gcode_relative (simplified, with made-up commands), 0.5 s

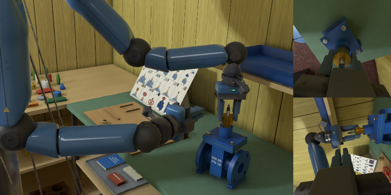R 521 -16 1091, 68 73 0, 0 0 -100, 7. L 646 118 1018, 0 0 -100, 100 5 0, 41. Base. Camera 372 -939 1497, 0 93 -37, 100 1 2

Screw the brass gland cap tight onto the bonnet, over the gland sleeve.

T1 G91 G1 X0.0 Y0.0 Z0.0 A0.0 B0.0 C0.0 S8.5
T2 G91 G1 X0.3 Y0.1 Z-0.4 A0.0 B0.0 C-60.0 S35.6
